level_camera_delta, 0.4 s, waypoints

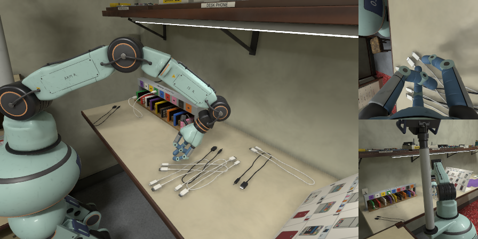R -17 487 642, -62 78 -1, 78 62 2, 26, tips 0 29 102, 15 9 146, -15 9 146. Base. Camera 536, 0 46 89, 100 -1 0

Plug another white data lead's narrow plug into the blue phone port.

R483531486500500500501i500500500m499500501 B500500500
